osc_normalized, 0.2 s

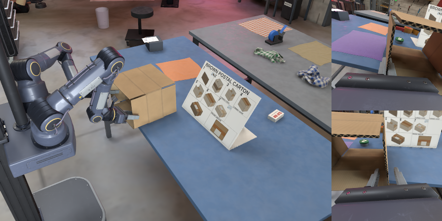R 484 -114 87, 91 0 -41, 6 -99 12, 42. L 498 149 79, 95 2 -31, 6 -99 12, 3. Base. Camera -21 -1268 1083, 41 68 -61, 86 -51 1

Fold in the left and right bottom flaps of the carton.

[0.139, 0.013, -0.036, 0.018, -0.124, 0.021, 0.37, -0.002, 0.006, 0.000, 0.000, 0.000, 0.000, 0.94, 0.000, 0.000, 0.000]
